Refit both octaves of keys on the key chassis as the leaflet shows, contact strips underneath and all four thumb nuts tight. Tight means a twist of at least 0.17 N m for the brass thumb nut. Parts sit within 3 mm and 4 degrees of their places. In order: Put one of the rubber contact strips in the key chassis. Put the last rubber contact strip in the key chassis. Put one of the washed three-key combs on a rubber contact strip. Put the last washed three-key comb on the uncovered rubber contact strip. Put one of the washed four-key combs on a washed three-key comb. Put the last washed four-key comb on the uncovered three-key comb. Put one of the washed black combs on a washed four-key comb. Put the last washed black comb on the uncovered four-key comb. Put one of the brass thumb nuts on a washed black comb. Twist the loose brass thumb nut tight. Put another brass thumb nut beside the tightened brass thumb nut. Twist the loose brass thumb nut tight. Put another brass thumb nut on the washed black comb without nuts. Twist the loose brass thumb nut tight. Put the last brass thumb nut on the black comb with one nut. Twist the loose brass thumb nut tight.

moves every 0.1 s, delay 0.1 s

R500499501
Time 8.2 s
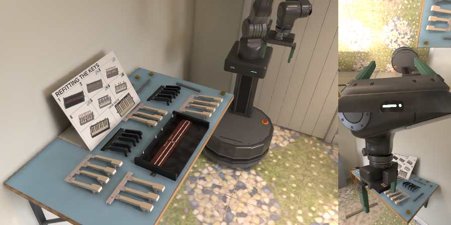C540 R621685575500600500407500537110e625591660

B501501498
B502505494
B505510489
B508515483
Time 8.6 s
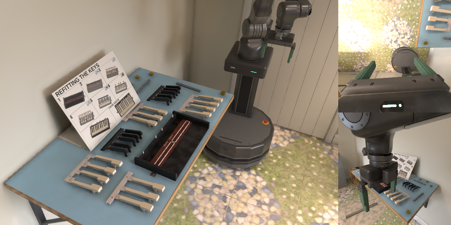C540 R620685574500600500408500538110e625591659

B511519477
B513524471
B516528466
R500500500 B519532460
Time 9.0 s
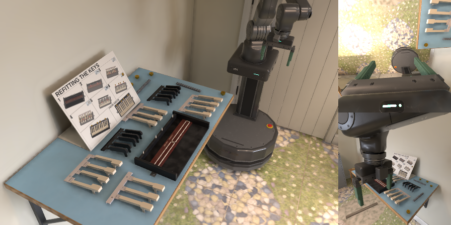C540 R617685567500600500411500545110e628591653

B521536455
B523540450
B526544446
B528548442
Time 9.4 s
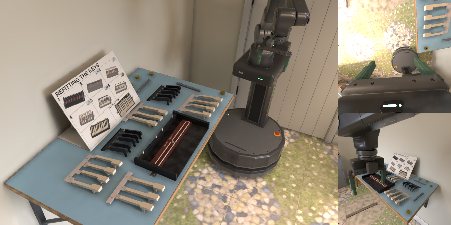C540 R610685554500600500418500557110e632591639

B530551438
B532553434
B534555430
B535557428
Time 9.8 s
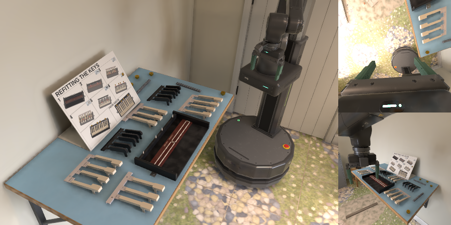C540 R598685539500600500430500571110e635591619

B537560425
B538562423
B539563421
B539563421
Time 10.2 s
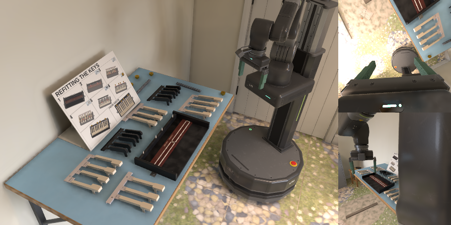C540 R579685524500600500448500585110e633591594

B540564420
B540564419
B540565419
B540564419
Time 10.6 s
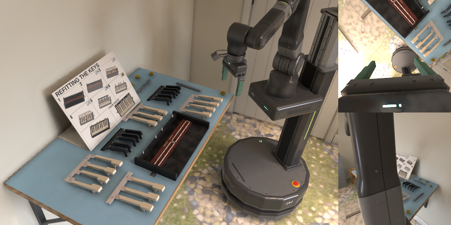C540 R556685514500600500469500595110e625591569

B540564420
B539562422
R500500501 B537561424
B536559426
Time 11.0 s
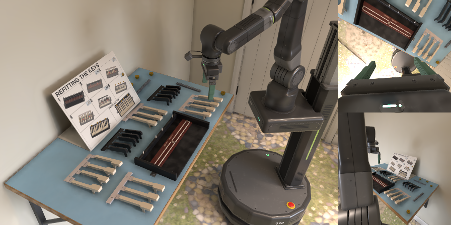C540 R532685509500600500493500600110e612591546

B535558428
B534555431
B532553434
B530550438
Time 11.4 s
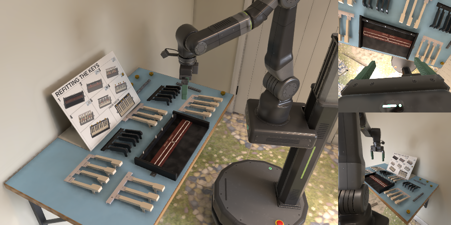C540 R510685509500600500514500599110e595591529

B527547442
B525543447
B523539451
B521535456
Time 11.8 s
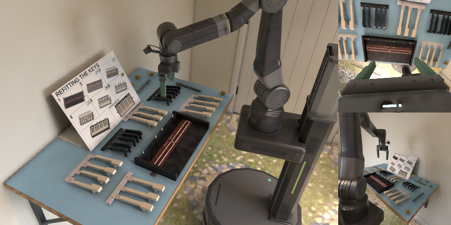C540 R493685513500600500530500595110e580591517

B518532461
B516528466
B513523472
B510518478
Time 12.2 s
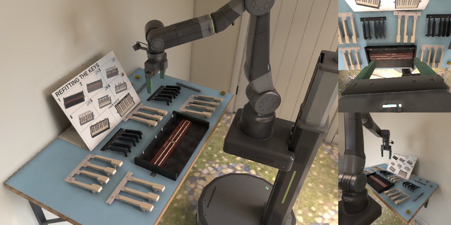C540 R481685517500600500541500591110e568591512

B507514483
B505509489
B502504495
hold
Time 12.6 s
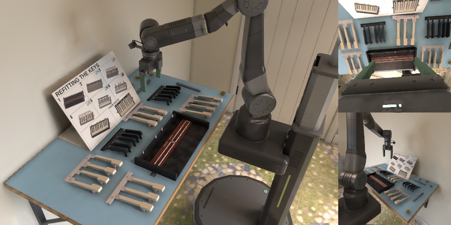C540 R477685519500600500545500589110e562591509

hold
hold
hold
R505503507500500500460
R511507516500500500460
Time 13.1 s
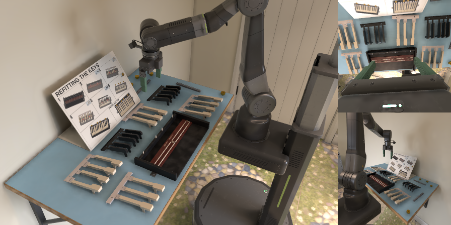C540 R477685520500600500545500589110e562591509

R519514529500501500460
R525520540
R529523546500501500460
R531524548500501500460
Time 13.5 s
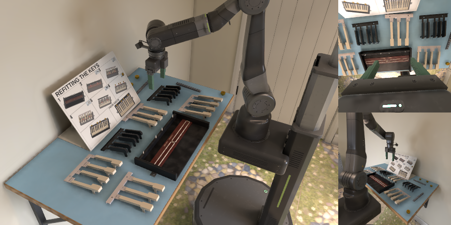C540 R484691531500600500545500589079e564590512

R531524549501501500472
R531524550501501500500
R531524550
R531525549501501500500
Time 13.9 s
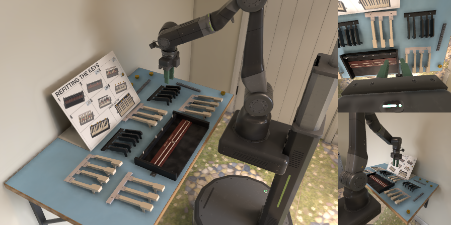C540 R497701551500600499547501588032e565590517

R531525549501501500500
R531525549
R531525550501501500500
R531525550501502500500
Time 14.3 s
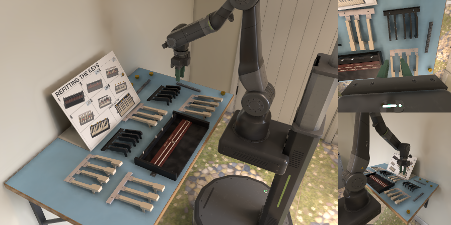C540 R510712572500600499548501588032e561592526

R531525549
R530525549501501499500
R529528547
R526531542
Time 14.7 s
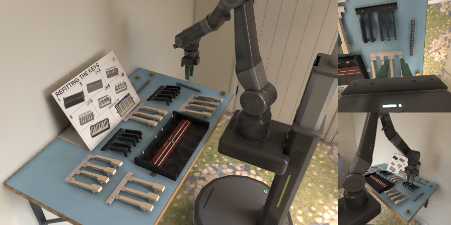C540 R523723593500600499550501587032e557596541

R520534531500501500500
R513534521
R507529511
R503522504
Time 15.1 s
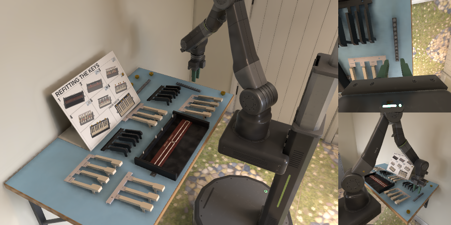C540 R532737608500600499551501586032e552604557

R501512500
R501503499501500500500
hold
hold
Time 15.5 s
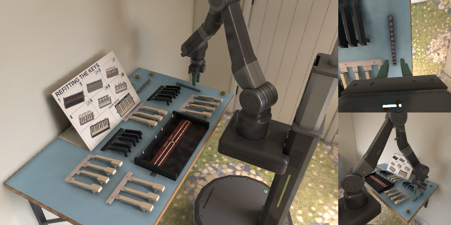C540 R532744609500600499550500586032e550608561

hold
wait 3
R500499498
hold
hold
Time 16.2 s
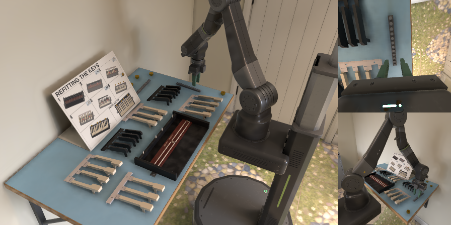C540 R532743609500600500550500586032e550608561

R501499499
hold
R498501500
R493505503
R490511504
R492516504
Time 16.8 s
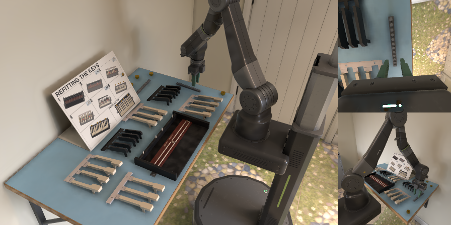C540 R531744609500600500550500586032e549608561

R495518502
R498517500
R500512499
hold
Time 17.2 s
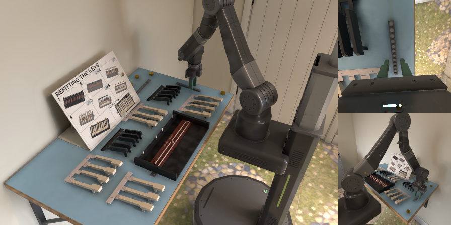C540 R528752611500600500550500586032e544614566

hold
hold
R500499499500500500468
hold
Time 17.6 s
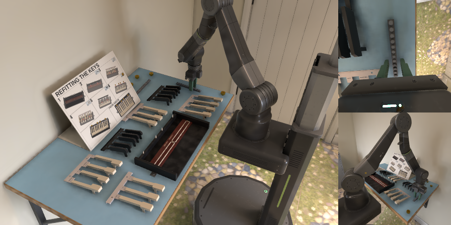C540 R529753611500600500550500586032e544614567

hold
hold
hold
hold
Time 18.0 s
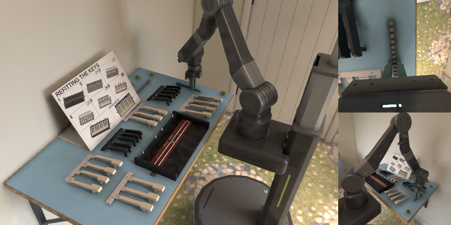C540 R528753611500600500550500586013e544614567

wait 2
R501490499
R501480499
R501467499
R500460499
R500463499
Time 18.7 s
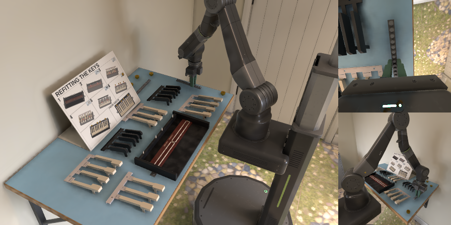C540 R529745611500600500550500586013e547610562

R500474499
R500487500
R500495499
hold
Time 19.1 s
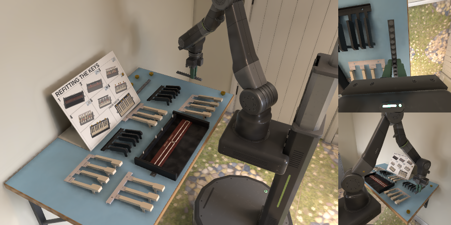C540 R528734611500600500550500586013e552604556

hold
R499500492501496500500
R498500482501491500500
R495499466500483500500
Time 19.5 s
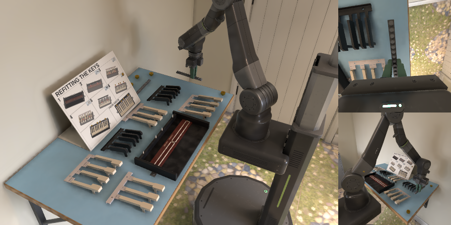C540 R528734610500600500549500587013e552604556

R492499453500475500500
R491499444500470500500
R491499441499469500500
R490499440499468500500
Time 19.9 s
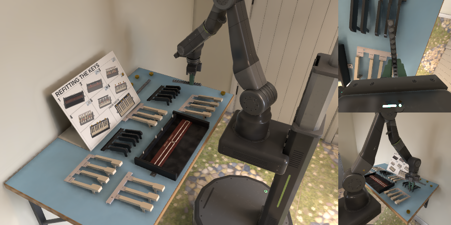C540 R525734592500600501517499599013e552600545

R490499440499468500500
R490499440499468500500
R490499441499468501500
R490500441499468501500
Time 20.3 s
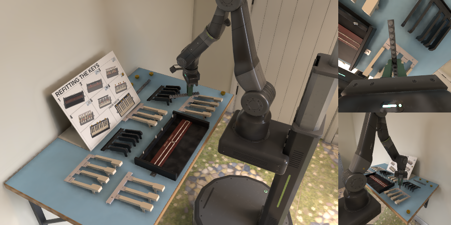C540 R521734566501600500470500596013e552596531

R490500441499468500500
R490501441499468500500
R490503442499469500500
R492510450499473500500
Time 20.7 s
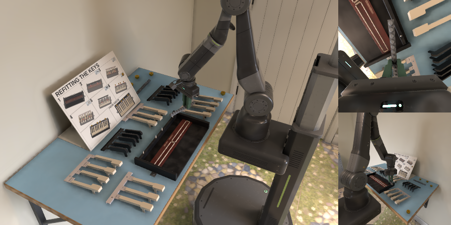C540 R516734541501600501430500571013e553594518

R494517462499479500500
R496520478499488501500
R498518490499495501500
R499511498
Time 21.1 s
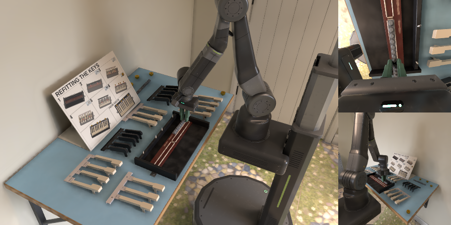C540 R514740525500600501411500546013e546596509

hold
R500500500500500500500
R501499500
hold
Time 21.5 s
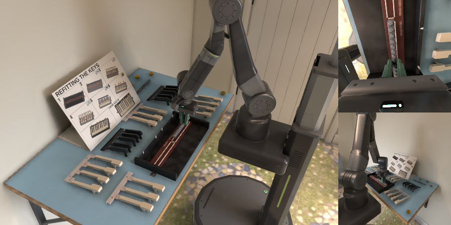C540 R513743524500600500411500545013e542598509

hold
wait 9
R500500501
hold
hold
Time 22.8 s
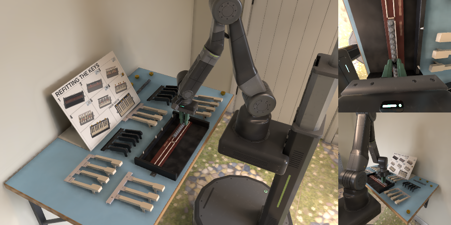C540 R513743524500600500411500545013e542598509

hold
R500504500499500501500
R499509499498500502500
R499512499498500501500
R500511500498500501500
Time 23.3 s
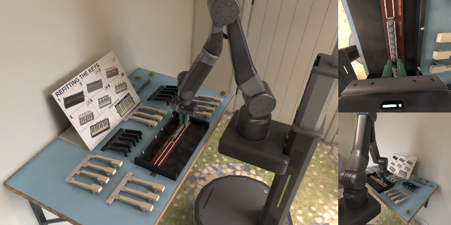C540 R513745524499600499411500545013e540599510

R501508500
R501505501
R501502501
R501501502501500499500
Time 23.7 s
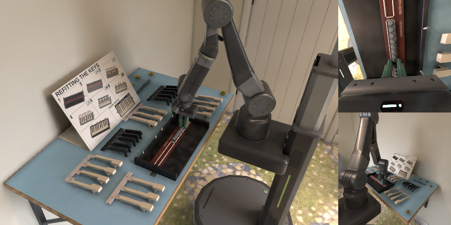C540 R513749524498600497411500545013e535602510

R501502502502499499500
R501502501503500499500
hold
hold
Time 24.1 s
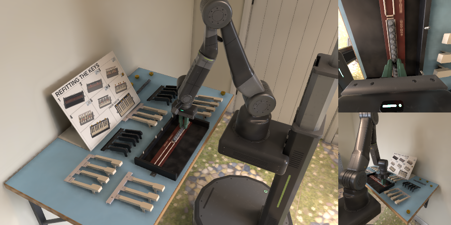C540 R513749524500600500411500545013e535602509

hold
R501501501500500500515
R501501501500500500509
hold
hold
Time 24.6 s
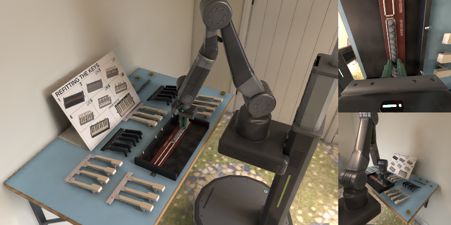C540 R513749524500600500411500545023e534602509

R500499500
hold
hold
hold
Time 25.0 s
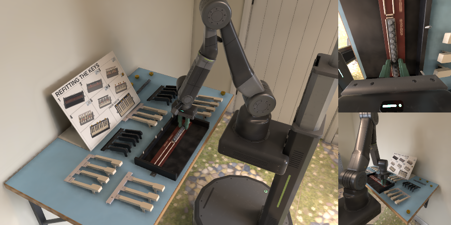C540 R513750525500600500411500545022e534602509

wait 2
R501491500
R501481500
R500468501
R498461506
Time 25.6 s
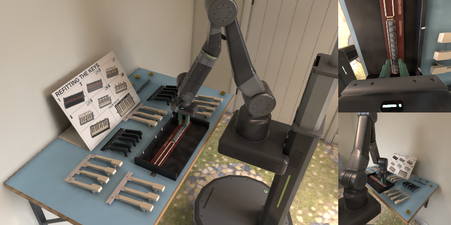C540 R513744524500600500411500545022e539600509

R491465520
R484477535500500500510
R476488547
R473495554
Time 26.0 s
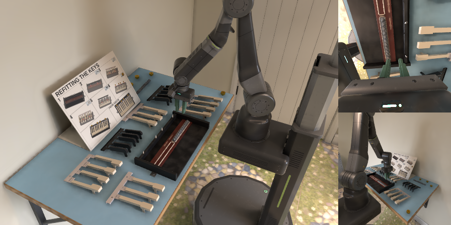C540 R508731535500600500411500545025e552594513

R471499557500499500500
R472500558
R472501557
R472501557
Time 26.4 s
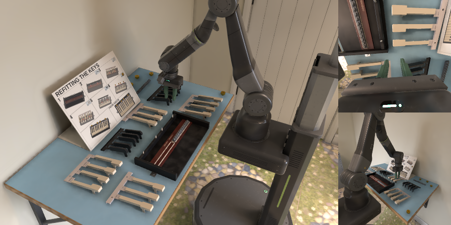C540 R496730559500600499410500544032e544598525

R472501557
R472500557
R472500557501499500500
R472500556
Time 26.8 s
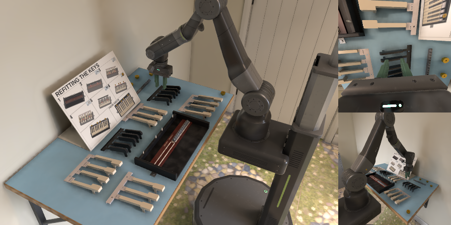C540 R483731583500600499410500544032e534606538

R472500556
R472500556
R473503555
R474507552
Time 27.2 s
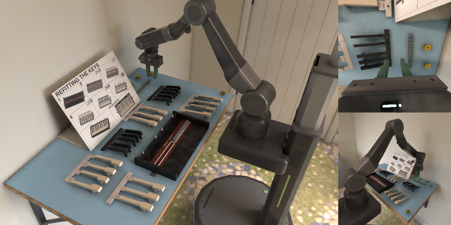C540 R471731607500600500410500543032e526618552

R479517542
R485525529
R492525515
R497520505
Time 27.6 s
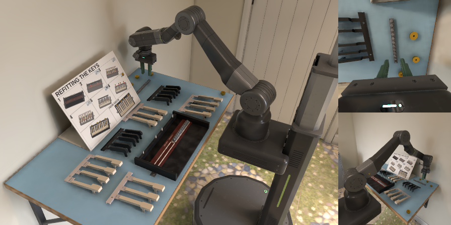C540 R463739624500600500410501543032e518633563

R500511500
R501504499
hold
hold
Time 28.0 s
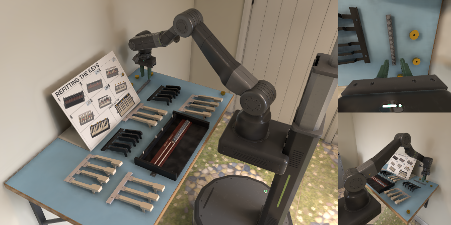C540 R463744625500600500410500543032e516637565

hold
hold
hold
R501499498
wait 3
R499502493500499500500
R497507488
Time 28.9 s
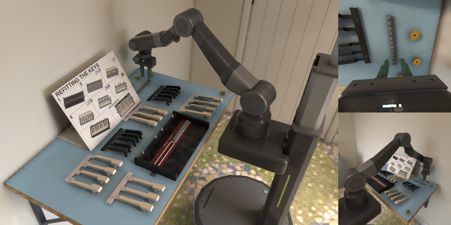C540 R463744624500600500410500543032e516637565

R497513487500499500500
R498518489500499500500
R500518494
R501515498
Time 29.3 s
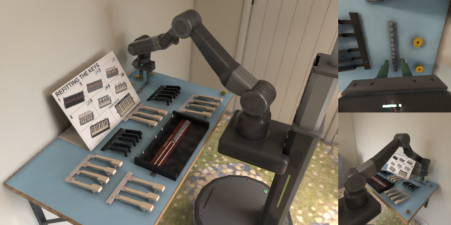C540 R461749620500600500409500542032e514638563

R501508499
hold
hold
R501499500500500500468
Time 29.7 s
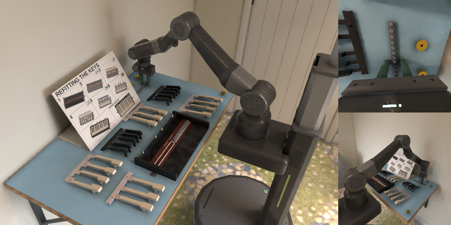C540 R461753619500600500409500542032e513640564

hold
hold
hold
hold
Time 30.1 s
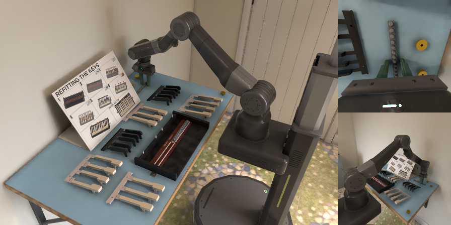C540 R461753619500600500409500542024e513640564

hold
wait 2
R500490499
R500479499
R501466499
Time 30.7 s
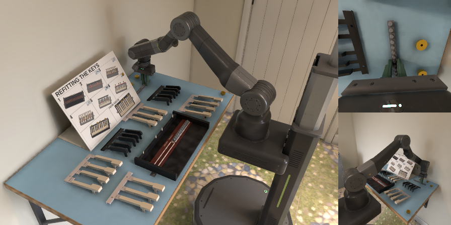C540 R461752619500600500409500542013e513640564

R501459499
R501463499
R500474499
R500486500
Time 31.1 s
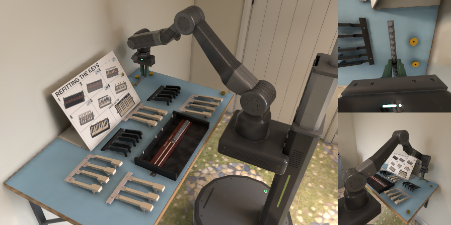C540 R462737619500600500409500542013e517632561

hold
hold
hold
R508499495
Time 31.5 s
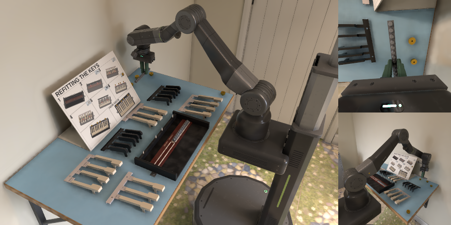C540 R461734619500600500409500542013e518631561

R516499489
R527499478
R534499467
R534498456
